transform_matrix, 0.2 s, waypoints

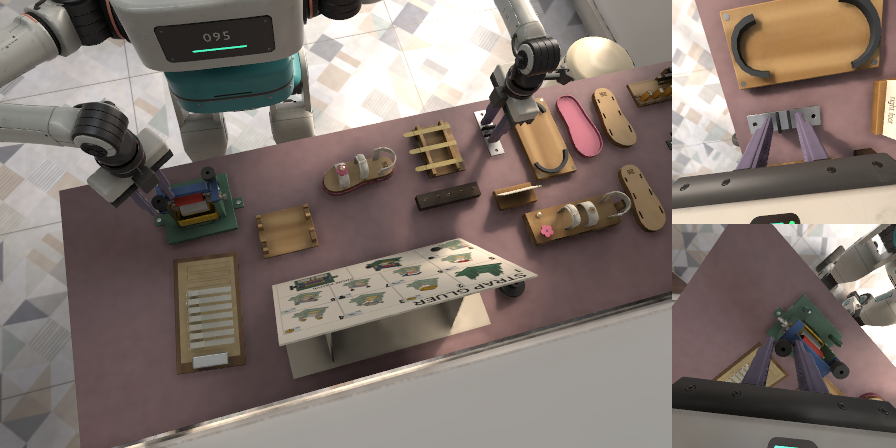R 382 -160 137, 1 0 -100, -66 75 0, 34. L 261 580 18, 0 0 -100, 100 8 0, 38. Base. Camera 776 85 999, -32 9 -94, 16 99 4
right matrix: -0.753 -0.658 0.008 0.382 -0.658 0.753 0.002 -0.160 -0.008 -0.004 -1.000 0.137; gripper: 0.034
left matrix: -0.082 0.997 0.001 0.261 0.997 0.082 -0.002 0.580 -0.002 0.001 -1.000 0.018; gripper: 0.038
base: 0.000 0.000 0.000

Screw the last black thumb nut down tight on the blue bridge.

right matrix: -0.971 -0.238 0.009 0.382 -0.238 0.971 0.006 -0.159 -0.010 0.004 -1.000 0.137; gripper: 0.017
